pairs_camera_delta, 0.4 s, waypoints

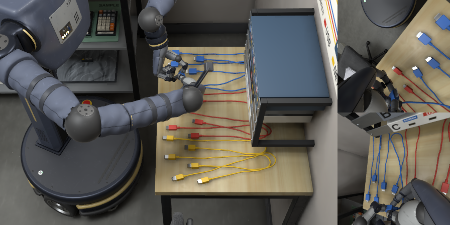R 43 -110 1613, -49 -48 73, 69 29 66, 0, tips 15 41 124, 15 62 125, 6 44 73, -10 40 65, -22 39 59. L 45 -115 1627, 80 56 23, 57 -56 -61, 7, tips 17 -31 106, 19 -62 108, 6 -45 63, -10 -43 55, -22 -42 51. Camera 1394, -3 -55 -84

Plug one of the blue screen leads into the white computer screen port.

R: position x=+0 y=-1 z=+1 rotation rx=+0.3 ry=-0.3 rz=+0.2 thumb thumb_x=+3 thumb_y=+30 thumb_z=-15 index index_x=+5 index_y=-28 index_z=-12 middle middle_x=+0 middle_y=+0 middle_z=-4 ring ring_x=+0 ring_y=+0 ring_z=-4 little little_x=+1 little_y=+0 little_z=-4 | L: position x=+0 y=+0 z=+0 rotation rx=-0.2 ry=+0.4 rz=+0.4 grip=+6 thumb thumb_x=+0 thumb_y=+5 thumb_z=+1 index index_x=+1 index_y=-5 index_z=+0 middle middle_x=+0 middle_y=+0 middle_z=+0 ring ring_x=+0 ring_y=+0 ring_z=+0 little little_x=+0 little_y=+0 little_z=+0
